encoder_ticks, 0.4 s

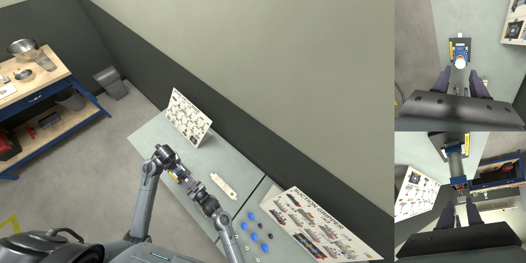R joints -24 4 -29 94 -24 -12 -16, 287 102 215, 47 78 -42, -85 52 0, 30. L joints -13 -11 6 116 -40 -105 -101, 339 190 269, 0 0 -100, 75 -66 0, 45. Torso joints 740. Base. Head 15 64. Camera 220 16 1032, 42 11 -90, 26 -97 0
1772,2097,1724,3123,1770,1915,1861,30,1897,1919,2115,3370,1589,854,903,45,740,0,0,2048,2219,2776

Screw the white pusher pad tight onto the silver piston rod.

1772,2097,1724,3122,1771,1916,1861,30,1896,1926,2105,3375,1616,852,909,45,740,0,0,2048,2220,2776
